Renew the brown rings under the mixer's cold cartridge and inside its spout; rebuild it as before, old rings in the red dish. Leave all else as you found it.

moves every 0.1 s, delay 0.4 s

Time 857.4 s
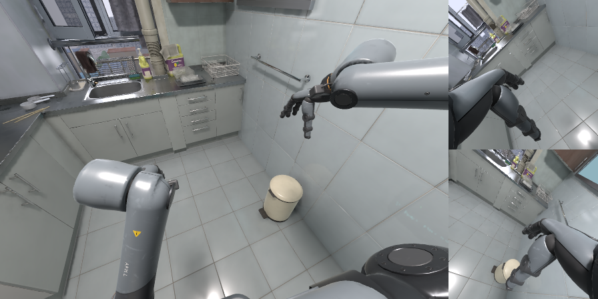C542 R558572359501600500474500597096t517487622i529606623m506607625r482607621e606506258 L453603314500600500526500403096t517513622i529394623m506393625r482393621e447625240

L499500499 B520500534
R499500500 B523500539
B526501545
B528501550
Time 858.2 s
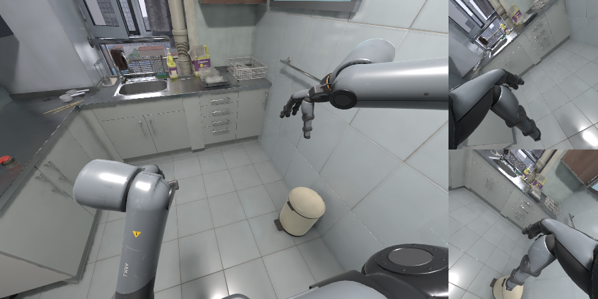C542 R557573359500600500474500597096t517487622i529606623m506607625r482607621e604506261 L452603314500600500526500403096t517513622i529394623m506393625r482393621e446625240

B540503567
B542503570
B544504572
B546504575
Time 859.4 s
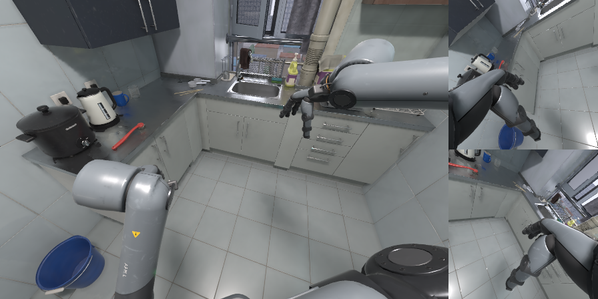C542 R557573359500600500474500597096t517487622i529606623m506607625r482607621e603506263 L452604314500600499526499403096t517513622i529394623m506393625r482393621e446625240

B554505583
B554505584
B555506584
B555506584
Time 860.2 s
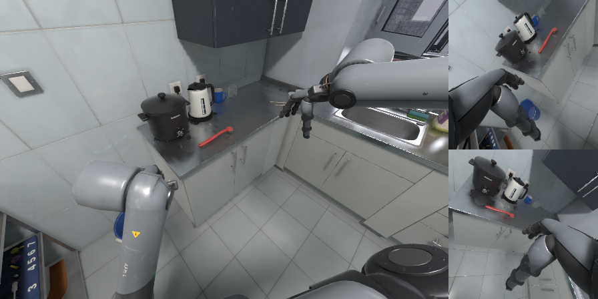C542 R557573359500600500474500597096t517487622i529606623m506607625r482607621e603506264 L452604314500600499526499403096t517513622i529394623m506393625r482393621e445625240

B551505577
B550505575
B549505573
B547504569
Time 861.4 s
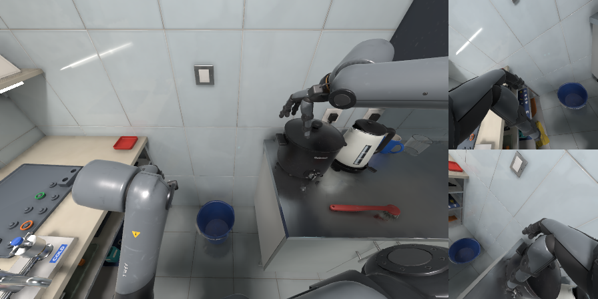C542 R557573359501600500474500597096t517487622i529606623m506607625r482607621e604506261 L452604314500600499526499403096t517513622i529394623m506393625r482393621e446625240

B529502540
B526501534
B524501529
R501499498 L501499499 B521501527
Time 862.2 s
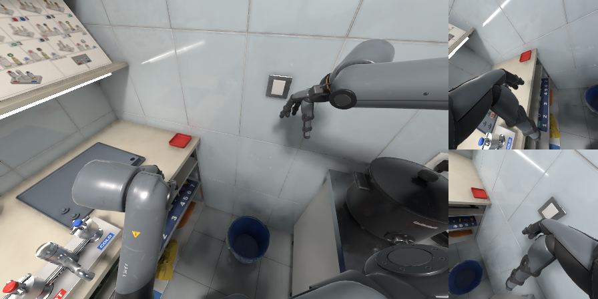C542 R557573359501600500474500597096t517487622i529606623m506607625r482607621e605506259 L452604314500600499526499403096t517513622i529394623m506393625r482393621e447625240

L501500500 B507500511
R501499499 B503500507
hold
hold
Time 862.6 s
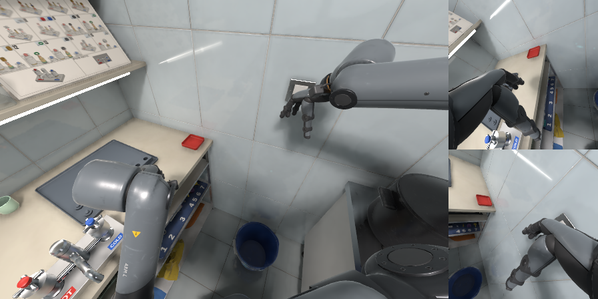C542 R558572359501600500474500597096t517487622i529606623m506607625r482607621e606506258 L452604314500600499526499403096t517513622i529394623m506393625r482393621e447625239

hold
hold
hold
hold
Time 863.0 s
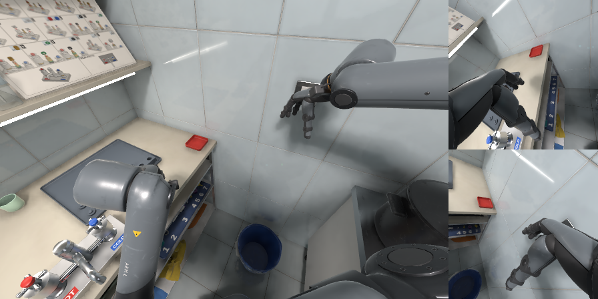C542 R558572359501600500474500597096t517487622i529606623m506607625r482607621e606506257 L453604314500600499526499403096t517513622i529394623m506393625r482393621e448625239

hold
hold
hold
hold
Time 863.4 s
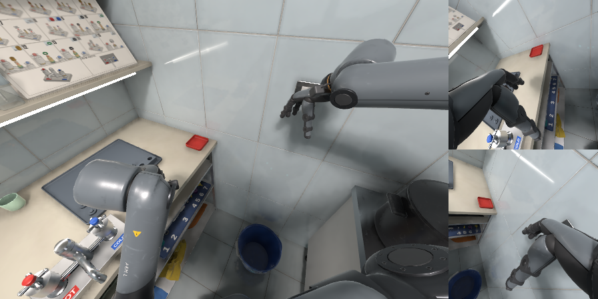C542 R558572359501600500474500597096t517487622i529606623m506607625r482607621e606506257 L453604314500600499526499403096t517513622i529394623m506393625r482393621e448625239

R500499500 L500499500
R500494500e500494500 L500494500e500494500
R500485500e500485500 L500485500e500485499
R500478500e500479500 L500478500e500479501
R500474499e500479499 L500474499e501478504
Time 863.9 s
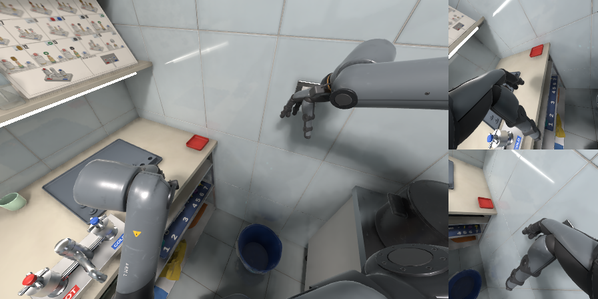C542 R558572359501600500474500597096t517487622i529606623m506607625r482607621e606506257 L453604314500600499526499403096t517513622i529394623m506393625r482393621e448625240

R500475499e500480499 L500475500e501478505
R500478500e500480500 L500478500e500479502
R500480501e500480501 L500481500e500480499
R500483500e500480501 L500483500e499481496
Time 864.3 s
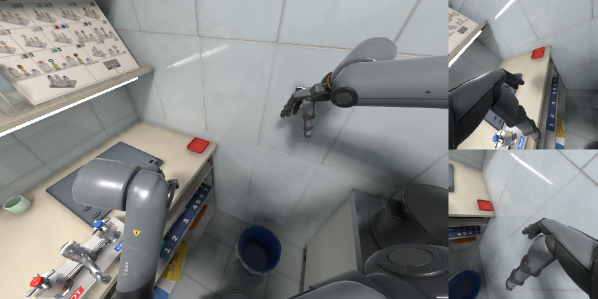C542 R558571359501600500474500597096t517487622i529606623m506607625r482607621e606506256 L453602314500600500526499403096t517513622i529394623m506393625r482393621e448625241

R499489500e500482501 L500490500e499485493
hold
hold
hold
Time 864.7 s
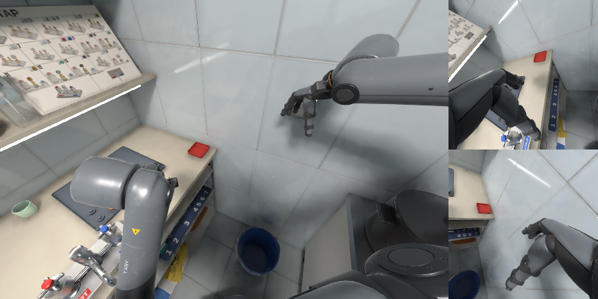C542 R558571359501600500474500597096t517487622i529606623m506607625r482607621e606506256 L453602314500600499526499403096t517513622i529394623m506393625r482393621e448625241

L500499500
hold
R500500499 B500500503
B501500511
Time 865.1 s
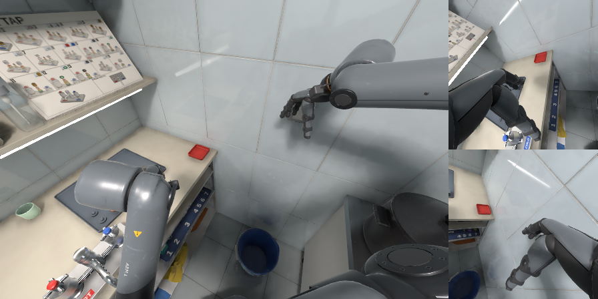C542 R558572359501600500474500597096t517487622i529606623m506607625r482607621e606506257 L453604314500600499526499403096t517513622i529394623m506393625r482393621e448625239

B502500523
L498500501 B503500536
R497500501 B504500546
R497499501 L498500500 B505500555
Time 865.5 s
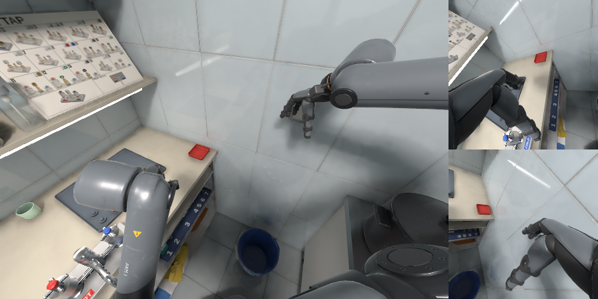C542 R558572359500600500474500597096t517487622i529606623m506607625r482607621e605506257 L453604314500600500526499403096t517513622i529394623m506393625r482393621e447625240

B506500562
R499500500 L499500499 B506500569
B507500573
B507501576
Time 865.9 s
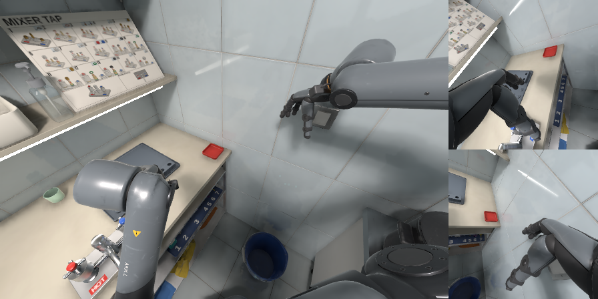C542 R557572359500600500474500597096t517487622i529606623m506607625r482607621e606506257 L452603314500600499526499403096t517513622i529394623m506393625r482393621e447625239

B507501577
B506501576
B506501573
B506501568
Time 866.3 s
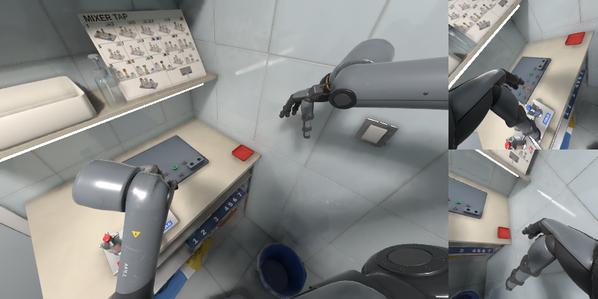C542 R557572359500600500474500597096t517487622i529606623m506607625r482607621e606506257 L452604314500600499526499403096t517513622i529394623m506393625r482393621e447625239

B506501562
B505500554
B504500545
R501499499 B503500535
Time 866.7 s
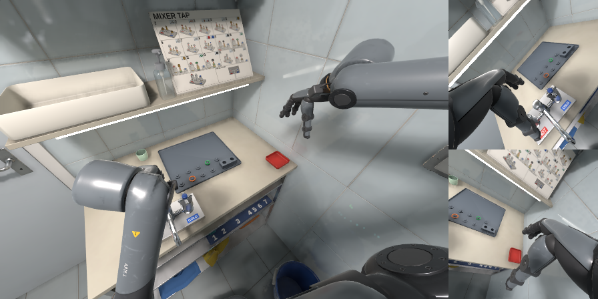C542 R557572359501600500474500597096t517487622i529606623m506607625r482607621e606506257 L452604314500600499526499403096t517513622i529394623m506393625r482393621e448625239

L501499499 B502500524
R502499499 B500500512
R503500499 L502500500
hold
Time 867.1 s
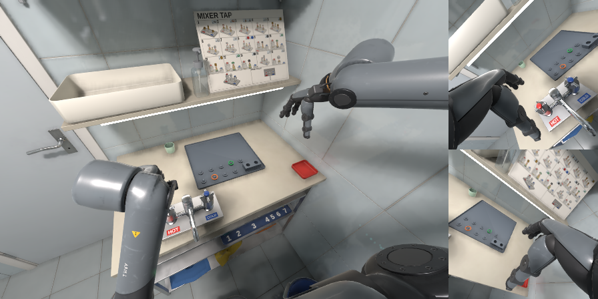C542 R557572359501600500474500597096t517487622i529606623m506607625r482607621e606506257 L452604314500600499526499403096t517513622i529394623m506393625r482393621e448625239

hold
R499500500
hold
hold
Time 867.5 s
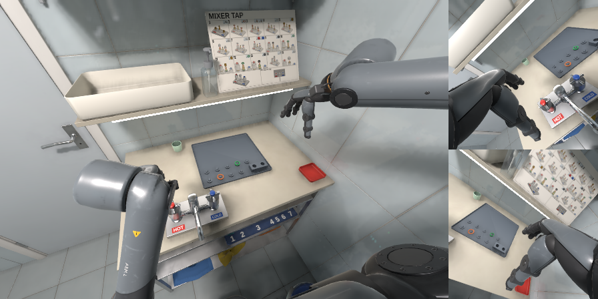C542 R558572359501600500474500597096t517487622i529606623m506607625r482607621e606506257 L453604314500600500526499403096t517513622i529394623m506393625r482393621e448625240

hold
hold
R500501500
R498504500499499500500
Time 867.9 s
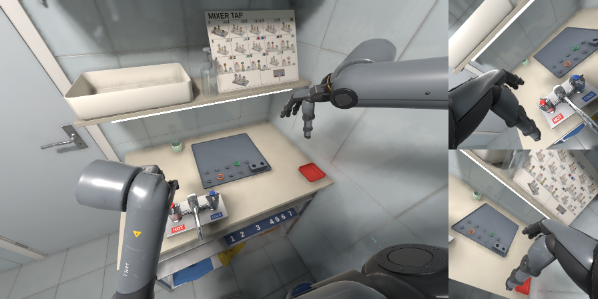C542 R558572359501600500474500597096t517487622i529606623m506607625r482607621e606506257 L453604314500600499526499403096t517513622i529394623m506393625r482393621e448625239

R496510500498498499500e506508508
R494517500498497498500e510514512
R492523499497495498500e512519517
R489528498496494498500e514524521
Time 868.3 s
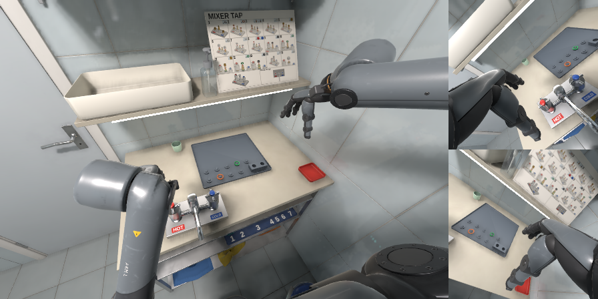C542 R557573359501600500474500596096t517487622i529606623m506607625r482607621e606506257 L453604314500600499526499403096t517513622i529394623m506393625r482393621e448625240

R486532498496494498500e514530524
R482534497497493498500e514536525
R478534496498493499500
R475534495499493499500
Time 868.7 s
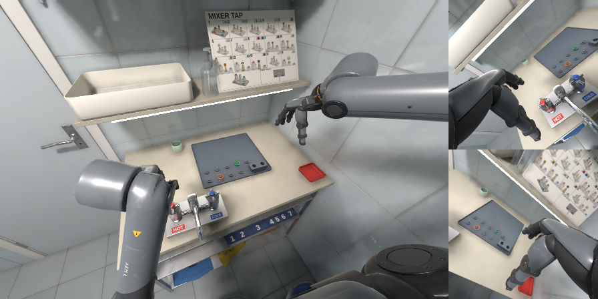C542 R554583358504600495467506594096t517487622i529606623m506607625r482607621e611515265 L453604314500600500526499403096t517513622i529394623m506393625r482393621e448625239

R473532494500493500500
R471529493501494501500
R470525493502495501500e500552518
R469521492503496502500e496552516
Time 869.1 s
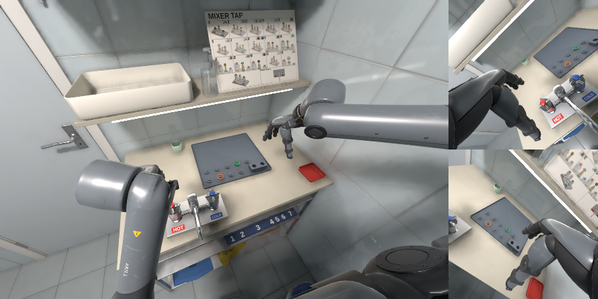C542 R545598356507599492458510590096t517487622i529606623m506607625r482607621e617533276 L453604314500600500526499403096t517513622i529394623m506393625r482393621e448625239

R471516492503497502500e494548511
R474512493503498503500e492542508
R477509494503499503500e492536505
R481506494502500503500e492530503
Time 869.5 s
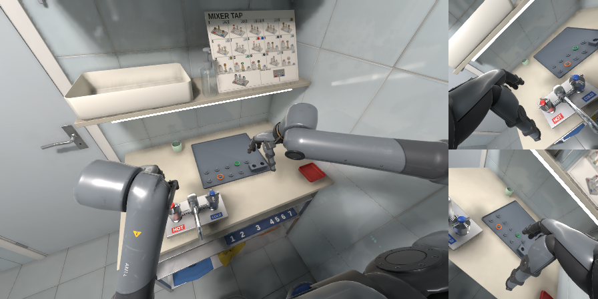C542 R532610354506600495451508587096t517487622i529606623m506607625r482607621e617555284 L453604314500600499526499403096t517513622i529394623m506393625r482393621e448625239

R486503495502500502500e493524501
R491502497502500502500e495515500
R495501499e497508500
hold
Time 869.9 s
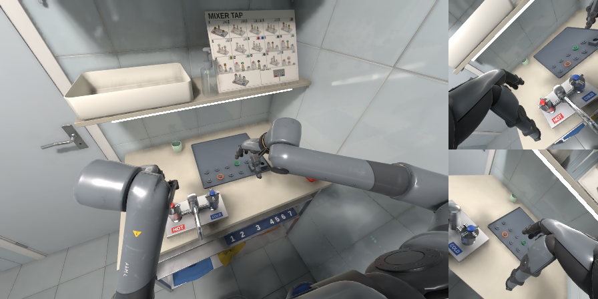C542 R522614351502600499449502586096t517487622i529606623m506607625r482607621e613571287 L453604314500600499526499403096t517513622i529394623m506393625r482393621e448625239

hold
hold
hold
hold
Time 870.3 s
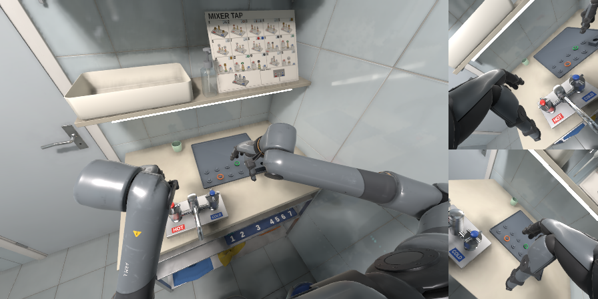C542 R519614350500600500449500586096t517487622i529606623m506607625r482607621e611576287 L453604314500600499526499403096t517513622i529394623m506393625r482393621e448625239

Rr501485501
Rr504457493
Rr505439466
Rr503453449
Rr501479459
hold
Rr500499493
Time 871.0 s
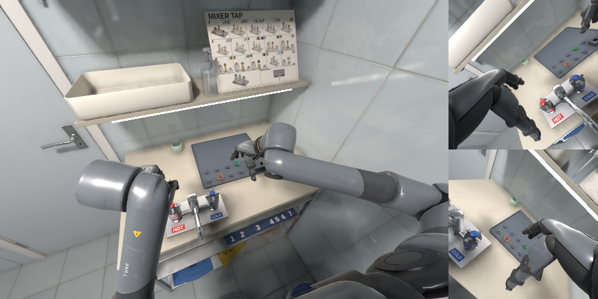C542 R519614350500600500449500586096t517487622i529606623m506607625r485574618e612576287 L453604314500600499526499403096t517513622i529394623m506393625r482393621e448625239

Rt500501501i500499501m500498500r500500496 L499500500
R492499503500499500500t500507502i499493501m500493500 L491500497
R482498507500496500500t500511502i499489501m500488500 L481500494
R473502509500491500500t500510501i499486500m500488500 L472500493
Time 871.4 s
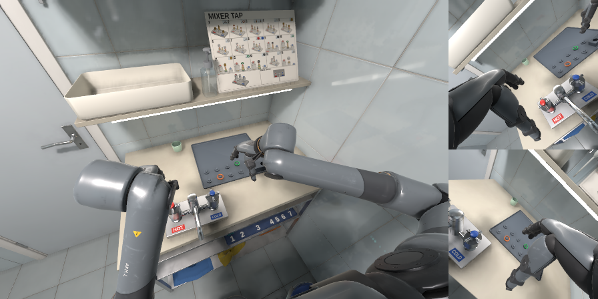C542 R519614350500600500449500586096t517487622i529606623m506607625r487540571e612576287 L453604314500600499526499403096t517513622i529394623m506393625r482393621e448625239

R467509508500486500500t500511500i499490500m500488500 L468500492
R466514504500484500500t500508500m500495500 L467501491
R468516498501483501500t500504500i500498500m500496500 L468500491e506501497
R471517490501483501500t500502500i500498500r500500499 L469499491500500500500e525499504
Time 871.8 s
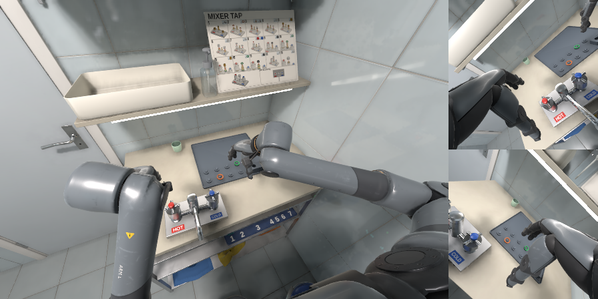C542 R514614353500600500446500584085t517496624i528596625m506597625r487540567e606579292 L447604312500600500526499403096t517513622i529394623m506393625r482393621e445626238

R475518484501484501500t500509500i500494500m500495499r500500498 L473500492e529497507
R484513487500489501500t500501500i500499500m500499500r500501500 L484501495e517497505
Ri500502500 L494500498e505499502
Rr500500501
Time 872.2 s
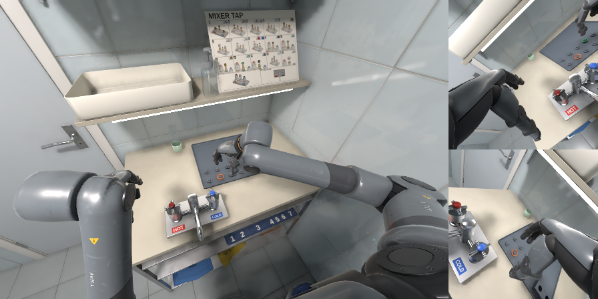C542 R500620353500600500427500568068t517504624i527588625m506589625r487540567e599584299 L433604309501600500526500403096t517513622i529394623m506393625r482393621e450626236

hold
hold
hold
R497500494501498500500 L492500503e489500501
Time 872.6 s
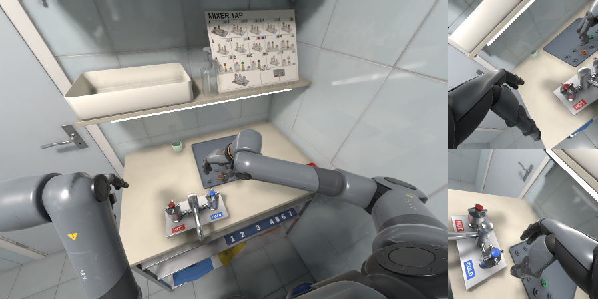C542 R494625349499600500419499558064t517506624i527587625m506587625r487541567e597586299 L427604307500600500526499403096t517513622i529394623m506393625r482393621e454625238

R493501487501495500500 L483500505e478501503
R491507482500492500500 L477500506e473501504
R491513481500491500500 L475500506e472500503
R493515484500492500500 L475500507e472498501
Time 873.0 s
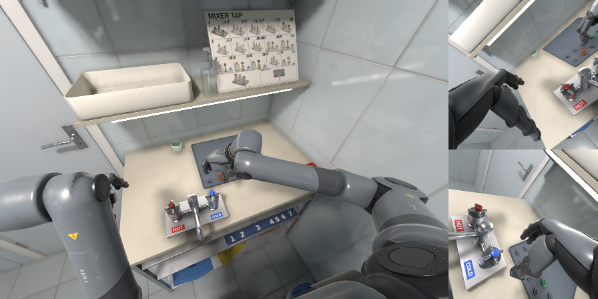C542 R494625349499600501419499558066t517506624i527588625m506588625r487540567e596586299 L426604307500600500526499403096t517513622i529394623m506393625r482393621e452625238

R495513488500494501500 L477500507e473497500
R497508493 L480499506e474497498
L484499504e477497496
L491500502e487498497
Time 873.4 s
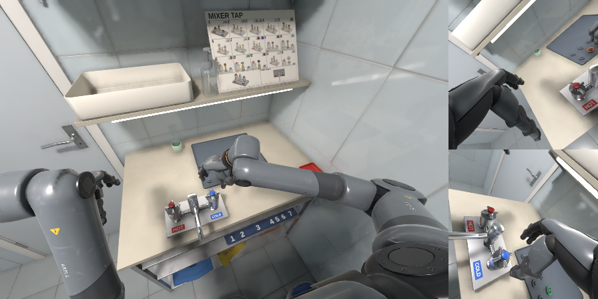C542 R491628342499600501412498548066t517506624i527588625m506588625r487540567e597588298 L417604310500600499526499403096t517513622i529394623m506393625r482393621e440625239

Le496500498
hold
hold
hold
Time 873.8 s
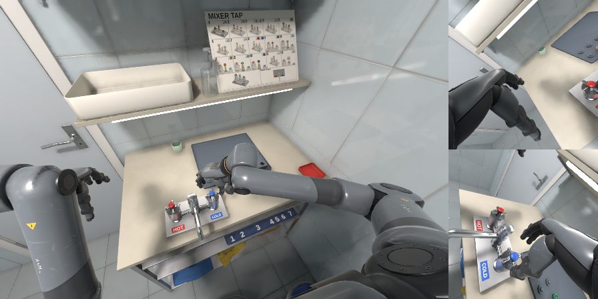C542 R489632339498600501411498545066t517506624i527588625m506588625r487540567e596589297 L409604312500600499526499403096t517513622i529394623m506393625r482393621e431624238

R500506500
R500512499
R500514499
R500513500
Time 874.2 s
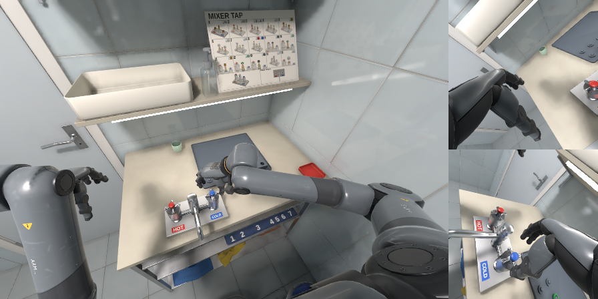C542 R489631339498600501411498545066t517506624i527588625m506588625r487540567e596589297 L408604312500600499526499403096t517513622i529394623m506393625r482393621e430624238

R500513500
R500514500
R500514500
R500513500
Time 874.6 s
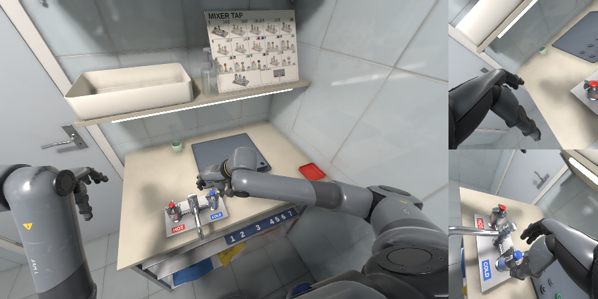C542 R489636339498600501411498545066t517506624i527588625m506588625r487540567e596591296 L408604312500600499526499403096t517513622i529394623m506393625r482393621e431624238

R500513500
R500514500
R500512499
R500508500
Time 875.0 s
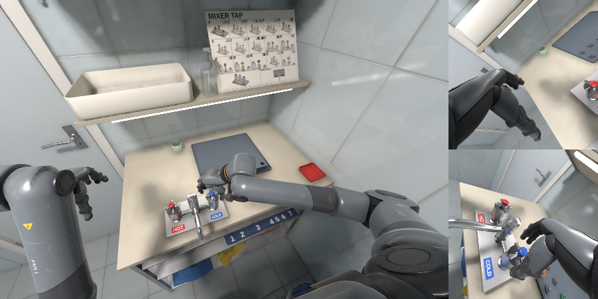C542 R489642339498600501411498545066t517506624i527588625m506588625r487540567e595594295 L408604312500600499526499403096t517513622i529394623m506393625r482393621e431624238

R500505500
R500504500
hold
hold
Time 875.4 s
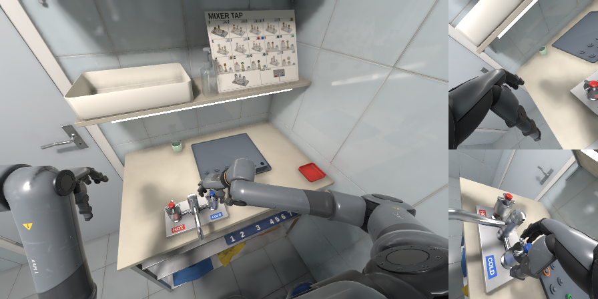C542 R489648339498600501411498545066t517506624i527588625m506588625r487540567e595596293 L408604312500600499526499403096t517513622i529394623m506393625r482393621e431624238

R500500500
hold
Rt500502500i500497500m500497500
Rt500504500i499495500m500495500
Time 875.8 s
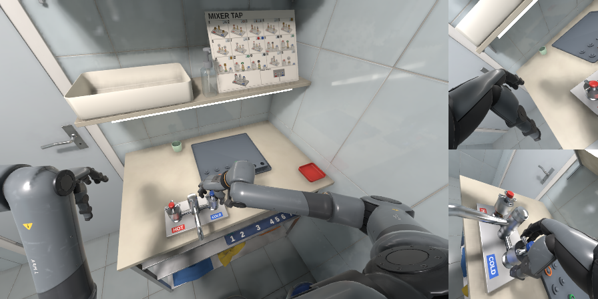C542 R489649339498600501411498545065t517506624i527587625m506587625r487540567e594596293 L408604312500600499526499403096t517513622i529394623m506393625r482393621e431624238

Rt500504500i499495500m500495500
Rt500504500i500495500m500495500
Rt500504500i500495500m500495500
Ri500495500m500495500
Rt500504500i500495500m500495500
Rt500504500i500495500m500495500
Rt500504500i500495500m500495500
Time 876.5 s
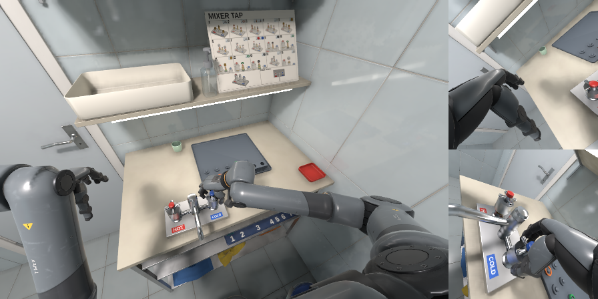C542 R489649339498600501411498545053t517511624i527581625m506580625r487540567e594596293 L408604312500600499526499403096t517513622i529394623m506393625r482393621e431624238

Rt500506499i500497500m500497499
Rt501524495i499490498m500489496r500500497
Rt503540488i499482495m500482493
Rt504544485i498479494m500479492r500500497
R500497500t505545484i498476494m500476492r500500497
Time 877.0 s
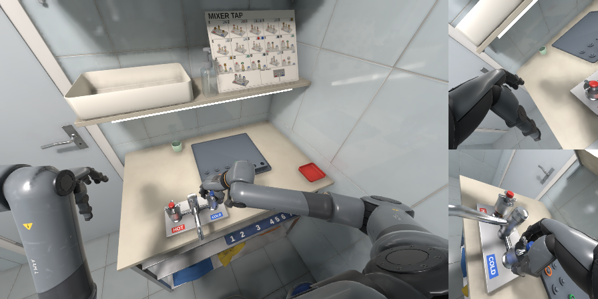C542 R489649339498600501411498545046t517513624i526575625m506575625r487540567e594596293 L408604312500600499526499403096t517513622i529394623m506393625r482393621e431624238

R500495500r500500497
R500494500r500500497
R500493500m500476491r500500497
R499492500 L500499499
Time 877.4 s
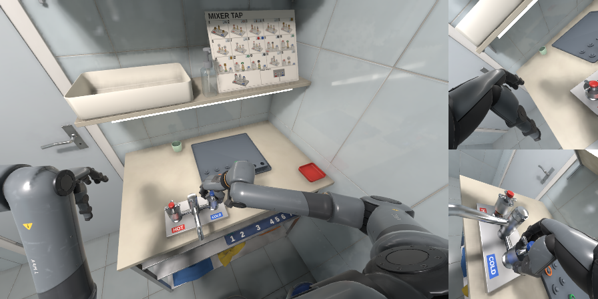C542 R489649339498600501411498545042t516516623i526574624m506575624r487540563e594596293 L408604312500600499526499403096t517513622i529394623m506393625r482393621e431624238

R499491500r500501497
R501495500
R501498500
R500498500t506545484r500501499
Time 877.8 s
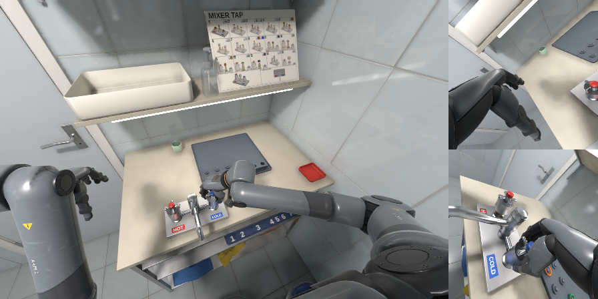C542 R489648338498600501411498545042t516516624i526574625m506574625r487540559e595595293 L408604312500600499526499403096t517513622i529394623m506393625r482393621e431624238

R500498500
hold
hold
hold
